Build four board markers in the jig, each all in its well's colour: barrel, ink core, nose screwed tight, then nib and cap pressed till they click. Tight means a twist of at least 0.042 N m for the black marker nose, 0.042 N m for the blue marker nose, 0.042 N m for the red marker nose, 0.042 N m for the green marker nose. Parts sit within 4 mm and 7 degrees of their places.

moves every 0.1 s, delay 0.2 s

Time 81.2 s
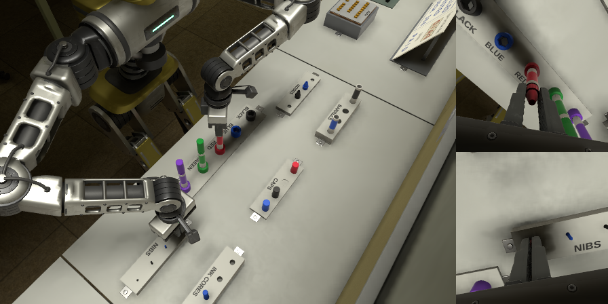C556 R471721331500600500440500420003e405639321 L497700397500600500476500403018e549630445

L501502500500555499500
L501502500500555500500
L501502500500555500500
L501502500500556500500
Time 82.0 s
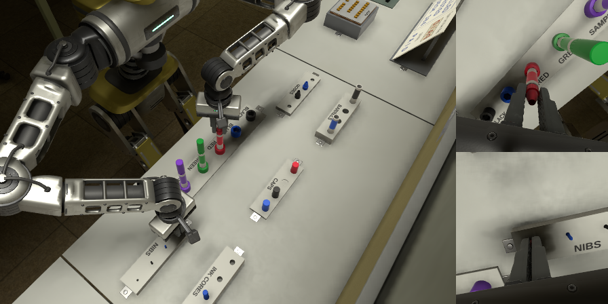C556 R471722331500600500440500420003e405639321 L497701397500600500405500531018e549630445

L500502500500506500508
L500502500500483500500e500498500
L500500500500464500500
L500500500500452500500
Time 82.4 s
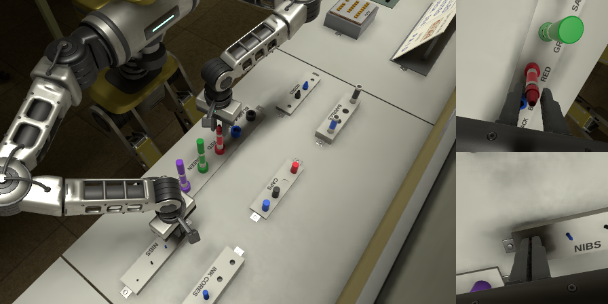C556 R471722331500600500440500420003e405639321 L497701397500600500409500542026e549630445

L500500500500447500500
L501500500500445500500
L501500500500445500500
L500500500500445500500e500498500
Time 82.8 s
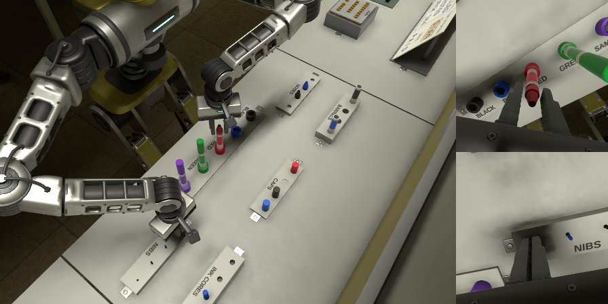C556 R471721331500600500440500420003e405639321 L497701397500600500406500467026e549631445

L500500500500446500500
L500500500500446500500
L500500500500445500500
L500500500500445500500
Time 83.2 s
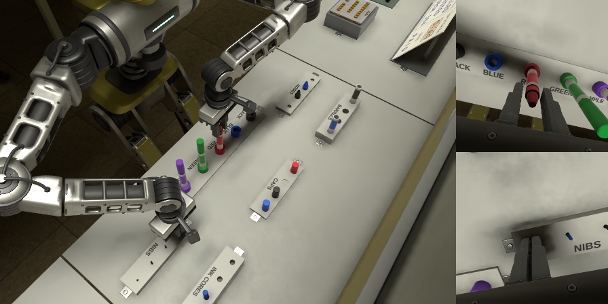C556 R471722331500600500440500420003e405639321 L497701397500600500460500408026e549630445

L500500500500446500500
L500500500500446500500
L500500500500445500500
L500500500500445500500e499498499
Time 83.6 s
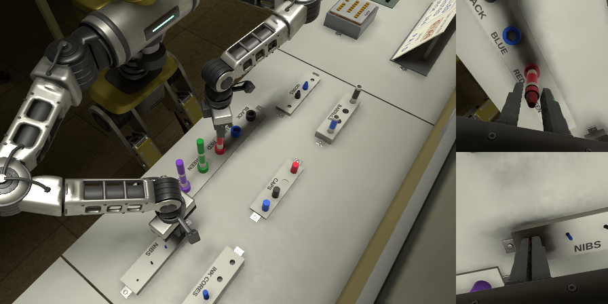C556 R471722331500600500440500420003e405639321 L497701398500600500540500409026e549632445

L500500500500446500500
L500500500500446500500
L500500500500446500500
L500500500500446499500
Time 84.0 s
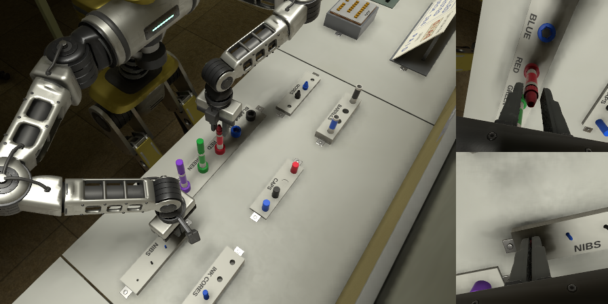C556 R471722331500600500440500420003e405639321 L498701398500600500595501468026e549632446

L499500500500445499500
L499500500500445500500e500499500
L500500500500446500500
L501500500500446500500
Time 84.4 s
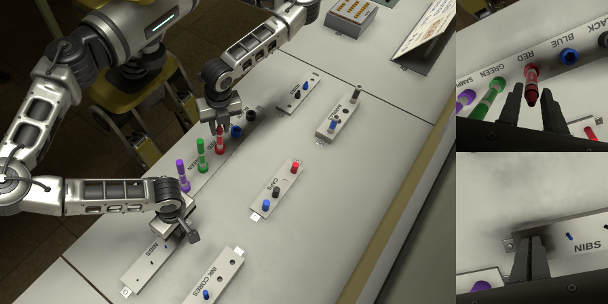C556 R471722331500600500440500420003e405639321 L497701397500600500588500548026e549632445

L500500500500445500500
L500500500500445500500
L500500500500446500500
L500500500500448500500
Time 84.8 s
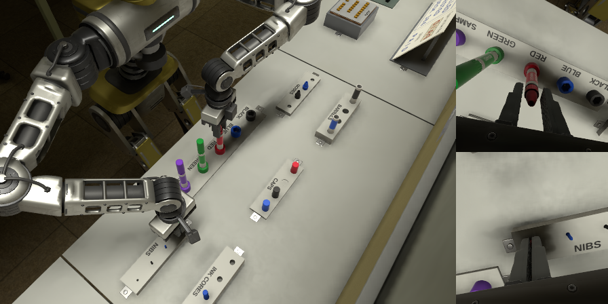C556 R471721331500600500440500420003e405639321 L497701397500600500525500597026e549633446

L500500500500458500500e500499500
L500500500500470500500
L500500500500484500500
hold
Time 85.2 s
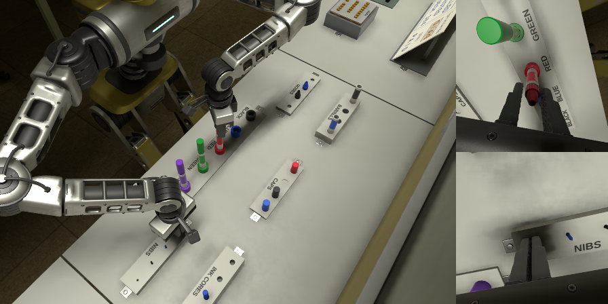C556 R471722331500600500440500420003e405639321 L497701397500600500462500593026e550633446

hold
L500500500500511500488
L500500500500524500500
L500500500500537500500
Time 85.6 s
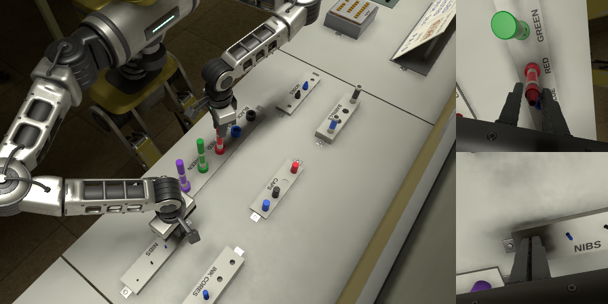C556 R471722331500600500440500420003e405639321 L497701397500600500464500593024e550633446

L500500500500548500500
L500500500500553500500
L500500500500554500500
L500500500500554500500e500496500
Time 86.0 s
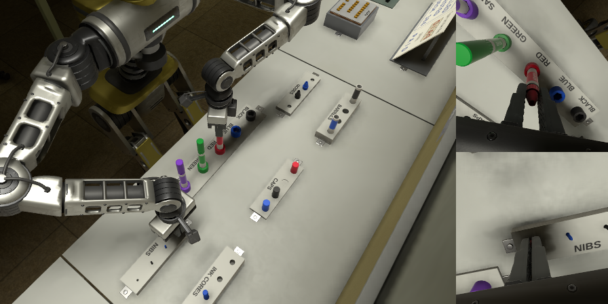C556 R471722331500600500440500420003e405639321 L497701397500600500529500596018e550633446

L500500500500555500500
L500500500500555499500
L500500501500554499500
L500500501500554500500
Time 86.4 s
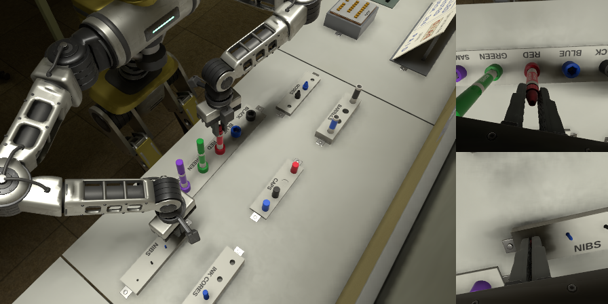C556 R471722331500600500440500420003e405639321 L497701397500600500590500543018e549632445

L501500500501554500500
L501500500501554500500e499497499
Re502498500 L500500500500554499500
L500500501500554499500
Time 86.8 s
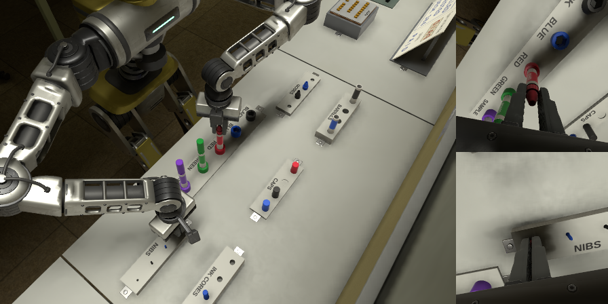C556 R471722331500600500440500420003e405639321 L497701397499600500593501464018e549632445

L501501500500555500500
L501501500500555500500
L501500500500554499500
L501500500500554499500
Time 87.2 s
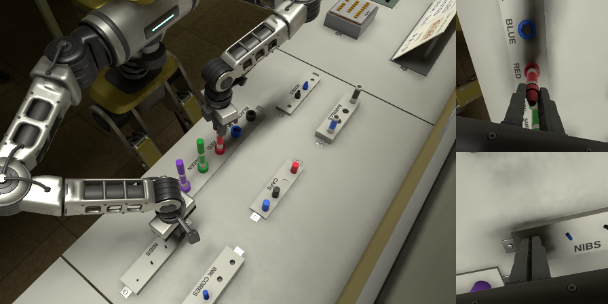C556 R471722331500600500440500420003e405639321 L497701397499600500536500407018e549631445

L501500500500554499500
L501500500500554499500
L501500500500554499500
L501500500500554499500
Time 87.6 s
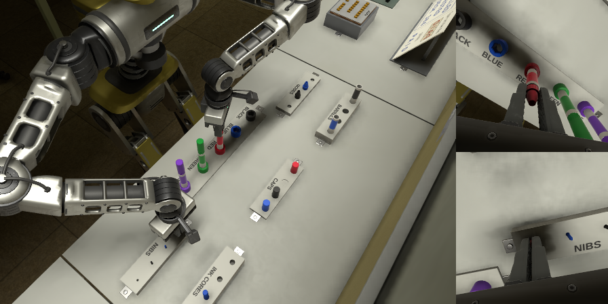C556 R471722331500600500440500420003e405639321 L497701398500600500457500410018e549631445

L501500499500555500500
L500500499500555500500
L500500500499554499500
L500500500499554499500
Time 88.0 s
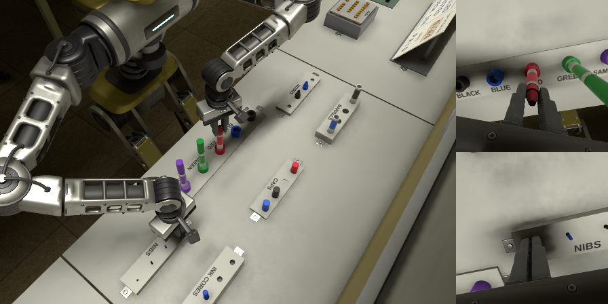C556 R471722331500600500440500420003e405639321 L497701397499600500405499470018e549631445

L500500500500552500500
L500500499500542500500
L500500500500528500510
L500500500500505500508
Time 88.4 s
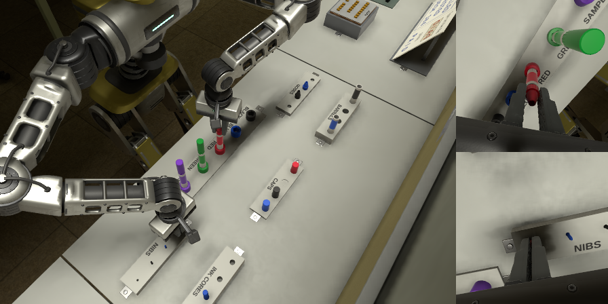C556 R471722331500600500440500420003e405639321 L497701397500600500409500542018e549631445

L500500500500483500500e499497499
L500500500500464500500
L500500500500452500500
L500500500500447500500
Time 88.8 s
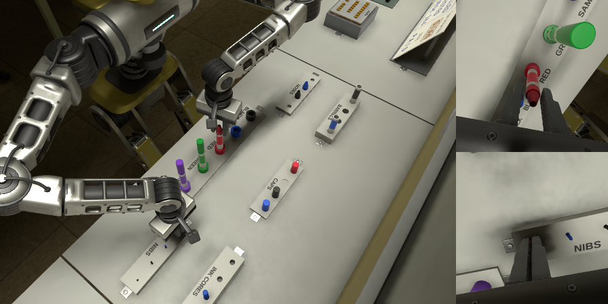C556 R471721331500600500440500420003e405639321 L497701397500600500403500525026e549630445

L500500500500445500500
L500500500500445500500
L500500500500446500500e499498499
L500500500500446500500
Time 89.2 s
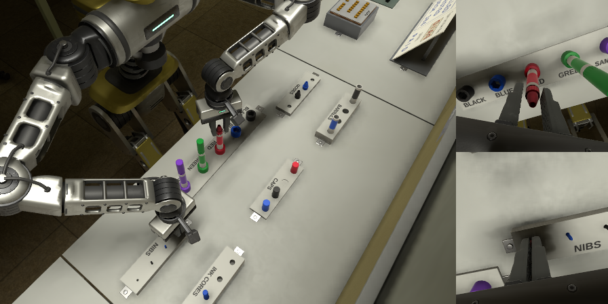C556 R471722331500600500440500420003e405639321 L497701397500600500415500447026e549631445

L500500500500446500500
L500500500500446500500
L500500500500445500500
L500500500500445500500
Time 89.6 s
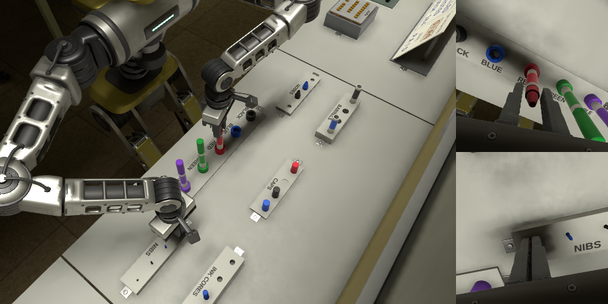C556 R471722331500600500440500420003e405639321 L497701397500600500481500402026e549631445

L500500500500446500500e500498500
L500500500500446500500
L500499500500446500500
L500500500500446500500
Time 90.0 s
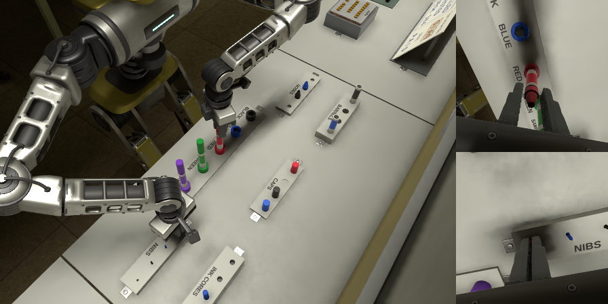C556 R471721331500600500440500420003e405639321 L497701397500600500559500419026e549631445

L500500500500446500500
L500500500500446500500
L500500500500445500500e500499500
L500500500500445500500
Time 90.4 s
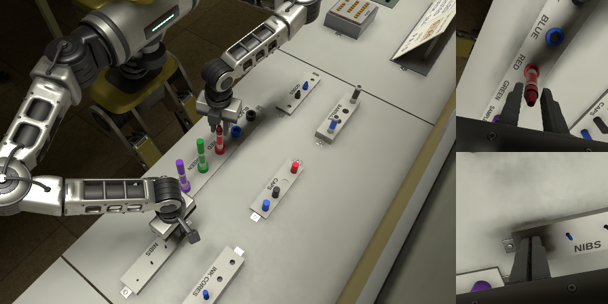C556 R471722331500600500440500420003e405639321 L497701397500600500599500488026e549632446

L500500500500446500500
L500500500500446500500
L500499500500446500500
L500500500500446500500e499497499
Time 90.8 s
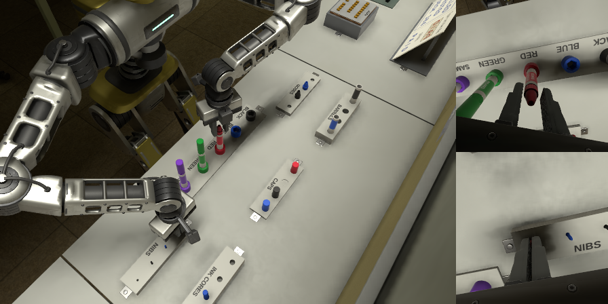C556 R471722331500600500440500420003e405638321 L497701397500600500576500565026e550632446

L500500500500446500500
L499500500500446500500
L500500500500447500500
L500500500501458500500
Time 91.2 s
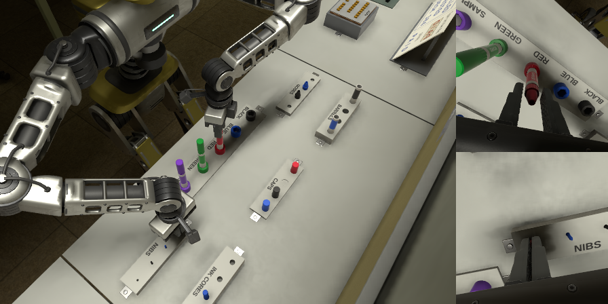C556 R471722331500600500440500420003e405639321 L497701397500600499505501600026e550632446

L500500500501471500500
L500500500500484500500
hold
hold
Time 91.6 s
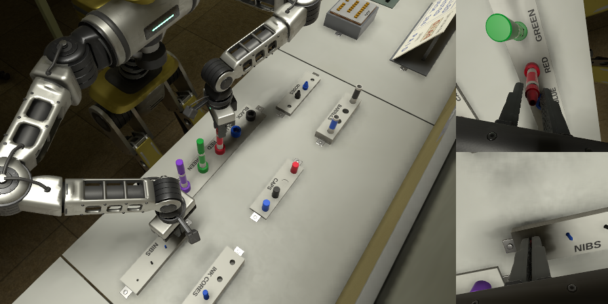C556 R471722331500600500440500420003e405639321 L497701397500600500459500591026e549633446

hold
L500500500500511500489
L500500500500523500500
L500500500500537500500
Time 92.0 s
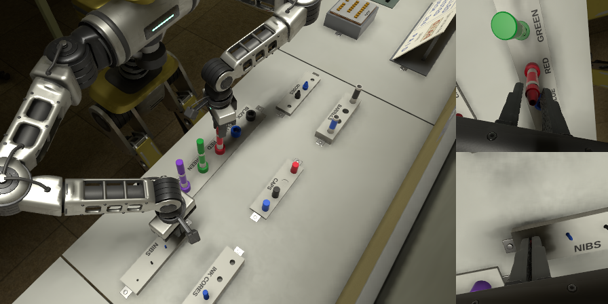C556 R471722331500600500440500420003e405639321 L497701397500600500464500593020e550633446

L500500500500548500500
L500500500500552500500
L500500500500553500500
L500500500500553500500
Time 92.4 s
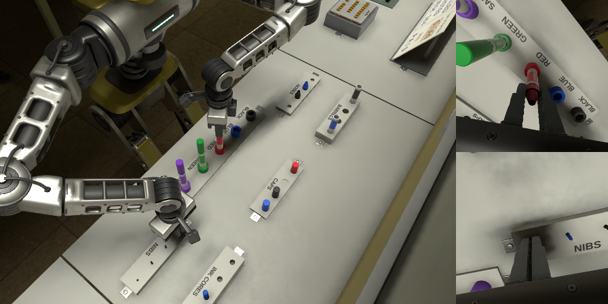C556 R471722331500600500440500420003e405639321 L497701397500600500529500596018e550633446

L500500501500553500500
L500500501500553500500
L500500500500553500500
L500500500501554499500e499495498
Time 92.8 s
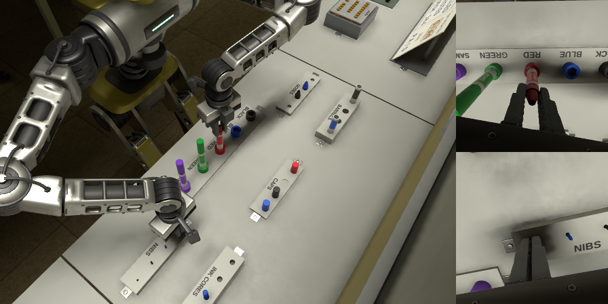C556 R471722331500600500440500420003e405639321 L497701397499600500589501546018e550633446

L500500500500554499500
L501500501500553500500
L501500501500553500500
L501500500500553499500
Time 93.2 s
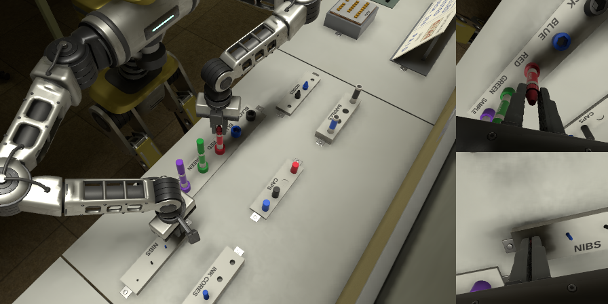C556 R471722331500600500440500420003e405639321 L497701397500600500595500467018e549631446

L500500500500553499500
L500500500500553499500
L501500500500553499500
L501500500500553500500
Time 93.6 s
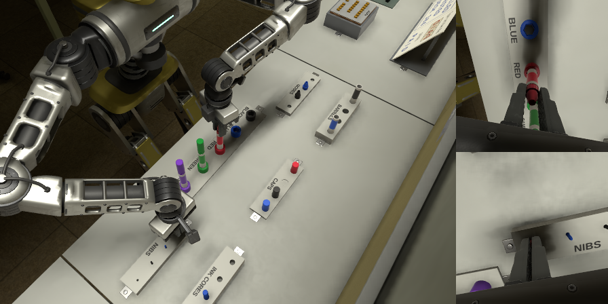C556 R471722331500600500440500420003e405639321 L497701398500600500542500409018e549631445

L501500500501553500500
L500500499500554499500
L500500500500554499500e498494498
Re500500500 L500500500500553499500
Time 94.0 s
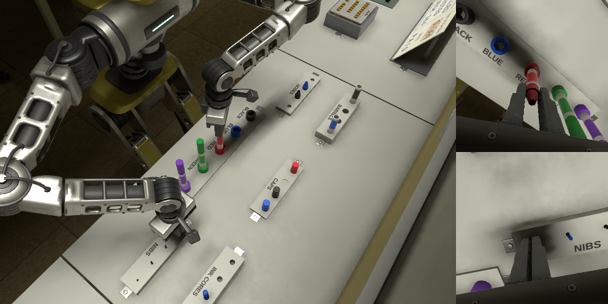C556 R471722331500600500440500420003e405639321 L497701397500600500464500407018e549631445

L501500500500553500500
L501500500500553500500
L500501500500551500500
L500500500500542499500
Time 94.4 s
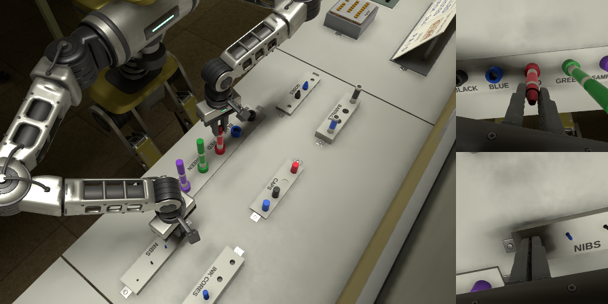C556 R471722331500600500440500420003e405639321 L497701398500600500408500462018e549630445

L500500500500528499510
L500500500500505500508
L500500500500483500500
L500500500500464500500
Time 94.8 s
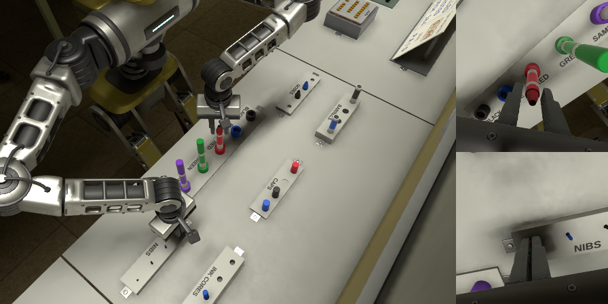C556 R471722331500600500440500420003e405639321 L497701397500600500400500500026e549630445

L500500500500452500500
L500500500500448500500
L500500500500447500500
L500500500500446500500
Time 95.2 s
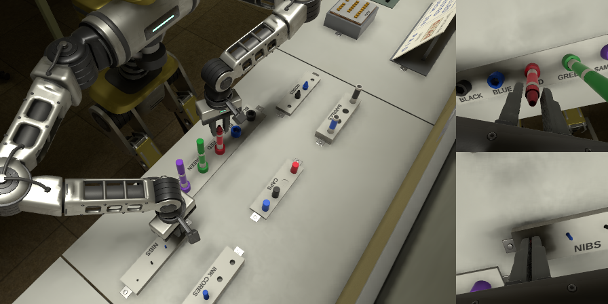C556 R471722331500600500440500420003e405639321 L497701397500600500420500440026e549631445

L500500500500446500500e500498500
L500500500500447500500
L500500500500447500500
L500500500500447500500
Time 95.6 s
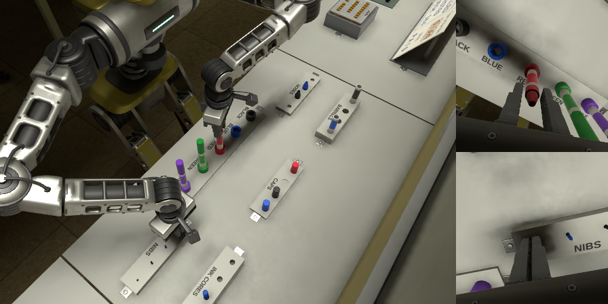C556 R471721331500600500440500420003e405639321 L497701397500600500488500401026e549630445

L500500500500447500500
L500500500500447500500
L500499500500447500500
L500499500500447500500e500497500
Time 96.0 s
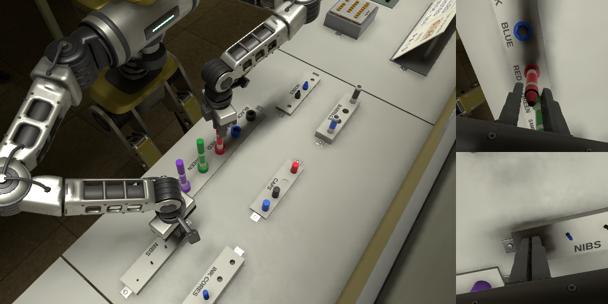C556 R471722331500600500440500420003e405639321 L497701397500600501563500423026e549632445

L500500500500447500500
L500500500500447499500
L500500500500446500500
L500500500500446500500
